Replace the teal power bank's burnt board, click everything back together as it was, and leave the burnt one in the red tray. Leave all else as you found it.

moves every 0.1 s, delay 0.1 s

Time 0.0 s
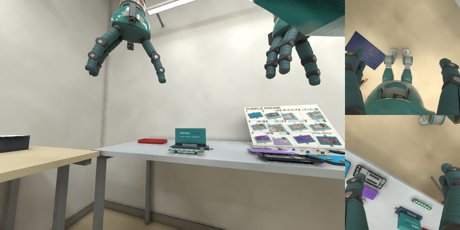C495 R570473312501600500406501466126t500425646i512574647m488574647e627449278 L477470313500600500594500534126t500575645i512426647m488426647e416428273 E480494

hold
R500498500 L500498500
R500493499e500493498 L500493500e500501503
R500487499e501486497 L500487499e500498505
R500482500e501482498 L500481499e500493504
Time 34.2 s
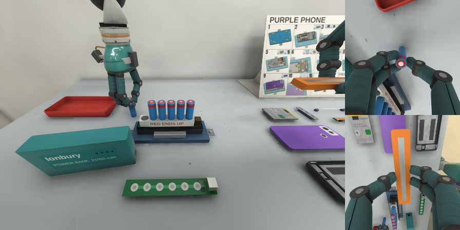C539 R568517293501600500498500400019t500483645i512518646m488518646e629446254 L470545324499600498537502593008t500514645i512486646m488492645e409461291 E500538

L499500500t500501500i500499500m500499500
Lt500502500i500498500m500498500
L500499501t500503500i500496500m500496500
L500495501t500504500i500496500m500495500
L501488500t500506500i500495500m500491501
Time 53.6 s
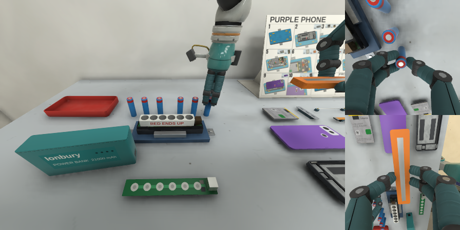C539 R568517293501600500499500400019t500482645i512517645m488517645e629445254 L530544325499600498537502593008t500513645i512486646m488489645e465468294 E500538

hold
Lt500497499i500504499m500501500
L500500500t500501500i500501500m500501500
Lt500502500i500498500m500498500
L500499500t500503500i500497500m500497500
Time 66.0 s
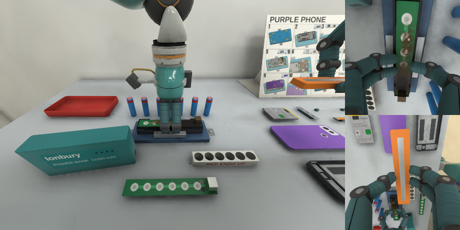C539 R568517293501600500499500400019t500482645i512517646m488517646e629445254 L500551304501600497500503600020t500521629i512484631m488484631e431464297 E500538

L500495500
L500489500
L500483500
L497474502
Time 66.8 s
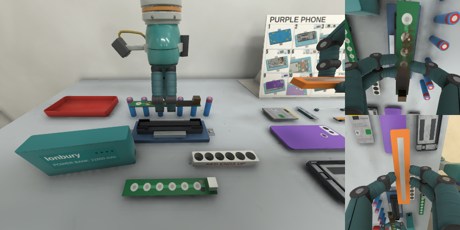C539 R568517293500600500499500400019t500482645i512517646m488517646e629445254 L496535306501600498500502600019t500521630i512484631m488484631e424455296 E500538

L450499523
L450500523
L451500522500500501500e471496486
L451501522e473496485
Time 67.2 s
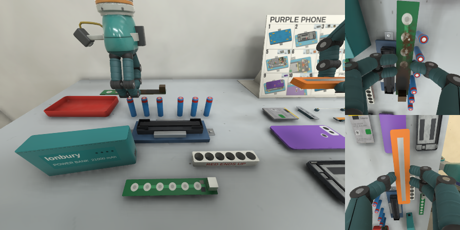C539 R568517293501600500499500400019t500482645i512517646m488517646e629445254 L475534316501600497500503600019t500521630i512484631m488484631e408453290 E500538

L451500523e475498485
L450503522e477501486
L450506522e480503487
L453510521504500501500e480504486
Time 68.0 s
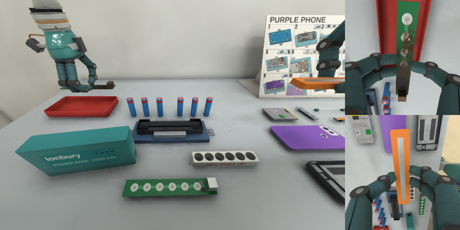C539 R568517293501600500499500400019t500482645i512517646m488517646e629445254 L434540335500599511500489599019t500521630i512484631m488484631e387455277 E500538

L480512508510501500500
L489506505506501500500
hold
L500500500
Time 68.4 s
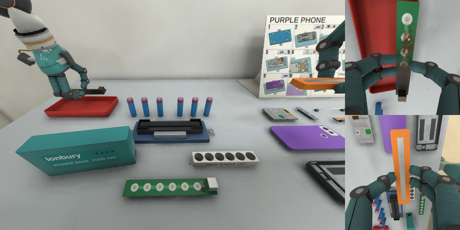C539 R568517293501600500499500400019t500482645i512517646m488517646e629446254 L424546339501597526501474597019t500521630i512484631m488484631e381457271 E500538

L501500500
hold
L501503499
L503509498500499501500
L504515497
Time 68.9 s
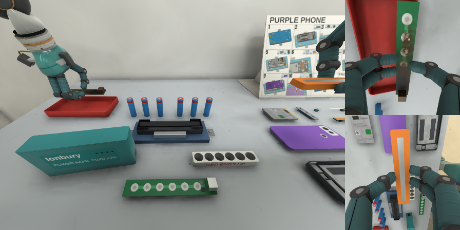C539 R568517293501600500499500400019t500482645i512517646m488517646e629446254 L425546339501596527502473596019t500521630i512484631m488484631e381457271 E500538

L503519497
L501518498
L500516499
L500512500
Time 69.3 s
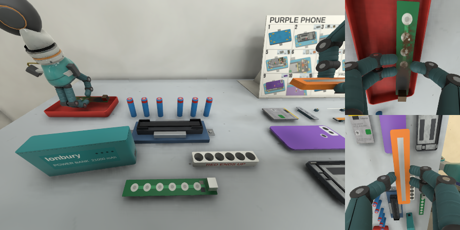C539 R568517293501600500499500400019t500482645i512517646m488517646e629446254 L426553338500596526501474596019t500521630i512484631m488484631e383461273 E500538

hold
hold
hold
L500500500t500497498i500502499m500502499
L500501500t500499500i500501500m500501500
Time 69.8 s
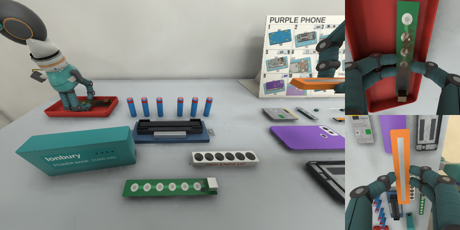C539 R568517293501600500499500400019t500482645i512517646m488517646e629446254 L426556338500596527501473596019t500521630i512484631m488484631e383463273 E500538

Lt500502500i500498500m500498500
Lt500503500i500497500m500497500
Lt500505500i500495500m500495500
Rt500532482i500478491m500478491 L499499500t500507500i500491500m500491500
L499494500i500491500m500491500
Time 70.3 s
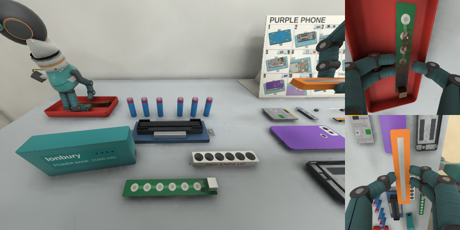C539 R568517293501600500499500400019t500482645i512518646m488518646e629446254 L426556338500596527501473596025t500524630i512482630m488482630e383463273 E500538

L500487499t500505500i500492500m500492500
L502477499t500501500i500497500m500497500e497485497
L504471497499500500500t500498500i500501500m500501500e497482496
L512471490493500500500t500497500e502484501
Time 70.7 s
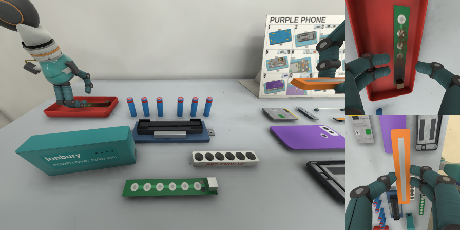C539 R568517293501600500499500400019t500483645i512518646m488518646e629445254 L426549338500596527501473596038t500529630i512474631m488474631e382459272 E500538

L521473483487499499500
L530477477483499500500
L534478475483499500500t500501500i500498500m500498500
L539484475487499500500i500498500
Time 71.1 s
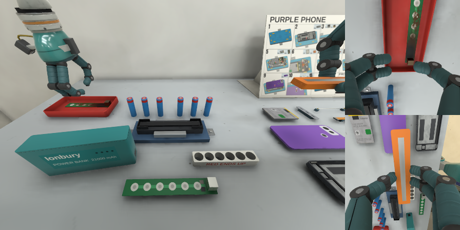C539 R568517293501600500498500400019t500483645i512518646m488518646e629445254 L436538329500600508500492600033t500526630i512475631m488475631e385453275 E500538

L543489475492499500500
L547494476t500501500e521497516
L548499478e524498517
L550500478e527500518
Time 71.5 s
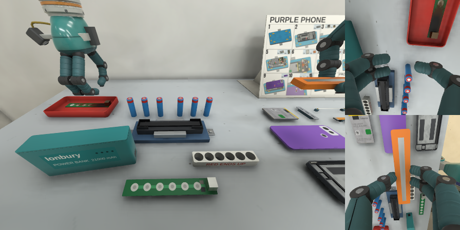C539 R568517293501600500499500400019t500483645i512518646m488518646e629446254 L455534318499600498499502600037t500527630i512473631m488473631e393452281 E500538

L550501478499500499500e529502519
Rt500531483i500476489m500476489 L550500478
L549500478
L549499477
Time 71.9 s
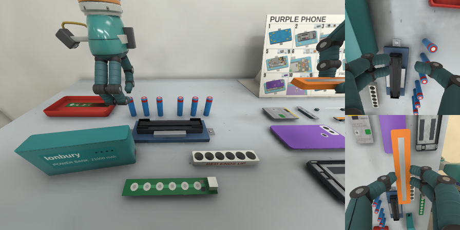C539 R568517293501600500499500400019t500483645i512518646m488518646e629445254 L476534308500600497499503600037t500527630i512473631m488473631e406452289 E500538

L547503474
L541507468
L534511462
L524517456e527509506
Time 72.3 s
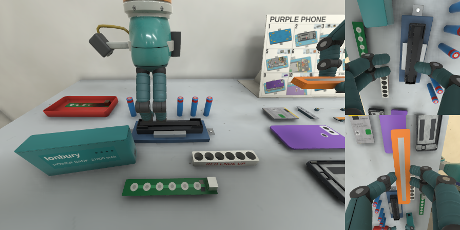C539 R568517293501600500499500400019t500483645i512518646m488518646e629445254 L495536295499600497499503600037t500528630i512473631m488473631e422454295 E500538

L514521453e521511504
L506521455
L502520459
L500514471
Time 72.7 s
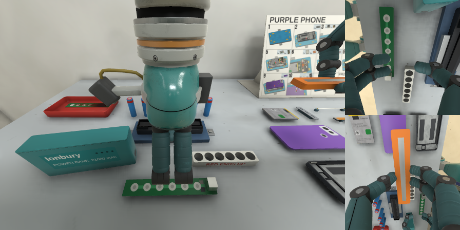C539 R568517293501600500499500400019t500483645i512518646m488518646e629445254 L500545276500600498499502600037t500528630i512473631m488473631e432459297 E500538

L500508483
L500505492
hold
L500500500
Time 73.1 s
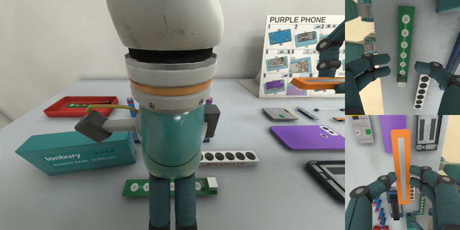C539 R568517293501600500499500400019t500483645i512518646m488518646e629446254 L500548269500600498499502600037t500528630i512473631m488473631e435464297 E500538

hold
L500500500
L499504500
L499508500
L500511500
L500512500
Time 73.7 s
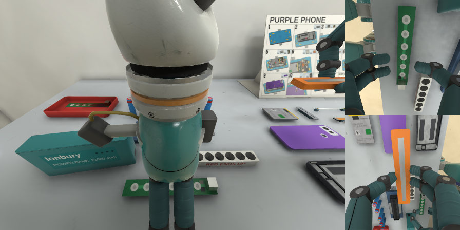C539 R568517293501600500499500400019t500483645i512518646m488518646e629446254 L500550269500600497499503600037t500528630i512473631m488473631e435465297 E500538

L499512500
L500511500t500495500i500504500m500504500
L500509500i500505500m500505500e502504500
L500508500t500495500i500505500m500505500e501502500
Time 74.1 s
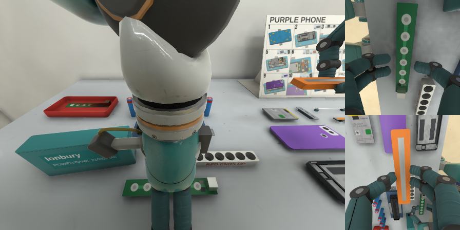C539 R568517293501600500499500400019t500483645i512518646m488518646e629445254 L500555269500600497499503600033t500525630i512475631m488475631e436469297 E500538

Li500505500m500505500
Lt500498500i500505500m500505500
Lt500498500i500505500m500505500
Lt500497500i500505500m500505500
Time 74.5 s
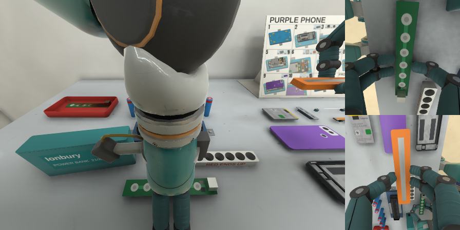C539 R568517293501600500499500400019t500483645i512518646m488518646e629446254 L500557269500600497499503600023t500522630i512481631m488481631e436470297 E500538

L500500500t500496500i500505500m500505500
Lt500501500i500501500m500501500
Lt500499498i500501499m500501499
Lt500497497i500502498m500502498
Lt500497498
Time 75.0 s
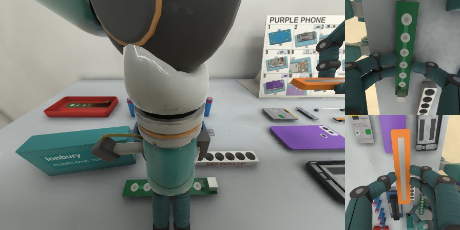C539 R568517293501600500499500400019t500483645i512518646m488518646e629446254 L500557269500600497499503600020t500521629i512484630m488484630e436470297 E500538

Lt500496499i500503499m500503499
Li500504499m500504499
L501497500t500495499
L501493501t500495498i500505498m500505498
L504488502
Rt500530484 L508484504
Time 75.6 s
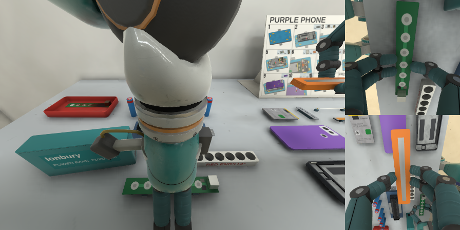C539 R568517293501600500499500400019t500483645i512518646m488518646e629446254 L500555269500600498499502600019t500520630i512484631m488484631e436469297 E500538

L513479512
L516476522
L511484534
L504494545
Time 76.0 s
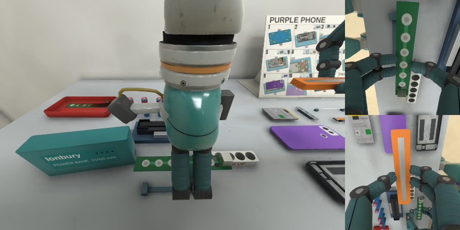C539 R568517293501600500499500400019t500483645i512518646m488518646e629446254 L506546276500600497499503600019t500520630i512484631m488484631e438463298 E500538

L499499551e492496500
L495500550e492497500
L487502541e487500499
L480504531e482501498
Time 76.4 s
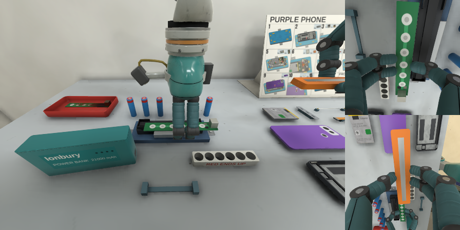C539 R568517293501600500499500400019t500483645i512518646m488518646e629445254 L505545297500600497499503600019t500520630i512484631m488484631e435461298 E500538

L484507518
L492510507
L498507501
L500503500
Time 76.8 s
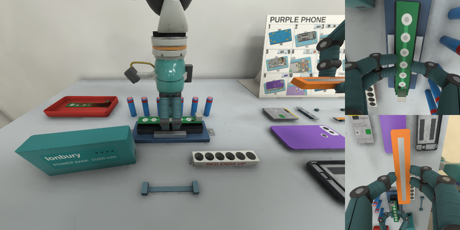C539 R568517293501600500499500400019t500483645i512518646m488518646e629445254 L500548304500600497499503600019t500520630i512484631m488484631e430463297 E500538

hold
hold
L500501500500501500500
hold
L501502500
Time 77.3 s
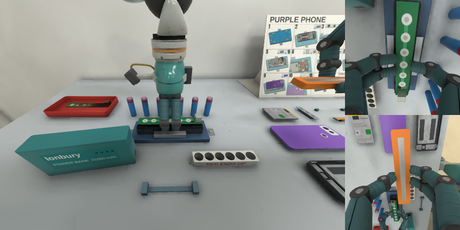C539 R568517293501600500499500400019t500483645i512518646m488518646e629445254 L500549304500600497500503600019t500520630i512484631m488484631e430463297 E500538

L501503500
L500504499
L500504500
hold
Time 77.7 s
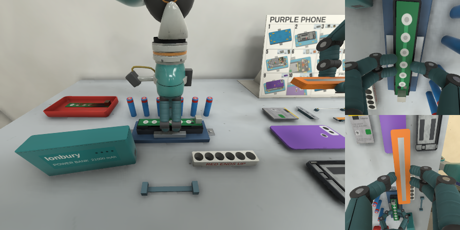C539 R568517293501600500499500400019t500483645i512518646m488518646e629445254 L500550304500600497500503600019t500520630i512484631m488484631e431464297 E500538

L500501500
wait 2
Lt500497499i500503499m500503499
L500499500t500499500i500501500m500501500
Lt500502500i500498500m500498500
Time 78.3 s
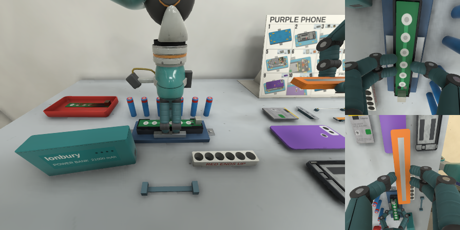C539 R568517293501600500499500400019t500483645i512518646m488518646e629445254 L500550304500600497500503600019t500520630i512484631m488484631e431464297 E500538

L500500500t500503500i500497500m500497500
Lt500505500i500495500m500495500
Lt500510500i500488500m500488500
Lt500507500
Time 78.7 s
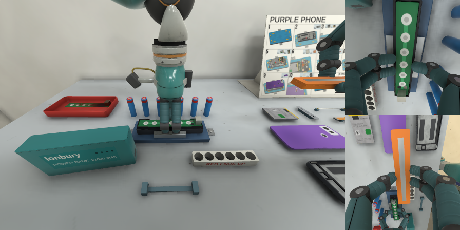C539 R568517293501600500499500400019t500483645i512518646m488518646e629445254 L500550304500600497500503600025t500523630i512481631m488481631e431464297 E500538

L500499500
L500495500
L500489500
L501484500
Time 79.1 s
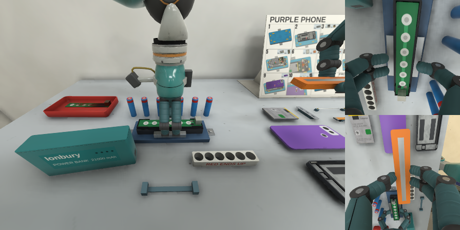C539 R568517293501600500499500400019t500483645i512518646m488518646e629445254 L500550304500600497500503600042t500530630i512471631m488471631e431464297 E500538

L502481499
L506478497
L510477495
L510482494
